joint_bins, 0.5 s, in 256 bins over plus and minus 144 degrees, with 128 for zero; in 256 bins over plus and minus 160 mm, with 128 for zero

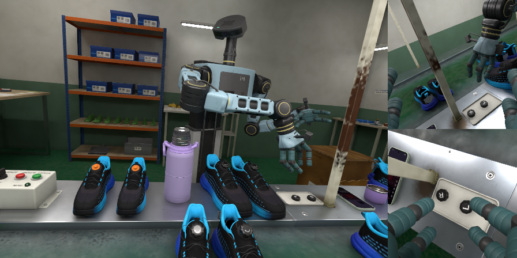R joints 74 32 -87 101 -119 62 -12, 522 -11 142, 35 32 -88, -2 -94 -35, 36, tips 19 -26 131, 19 26 131, -19 26 131, -19 -27 131. L joints -16 7 35 133 -84 79 -166, 405 230 285, 62 -78 -6, -75 -58 -33, 112, tips 19 66 131, 19 -66 131, -19 -66 131, -19 66 131. Torso joints 698. Base. Camera 902 -726 399, -82 53 -21, 52 85 9

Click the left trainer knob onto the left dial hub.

127 121 121 126 116 132 129 85 128 128 128 128 128 128 128 128 128 128 128 128 128 128 128 128 128 128 128 255 128 128 128 128 128 128 128 128 128 128 128 128 128 128 128 128
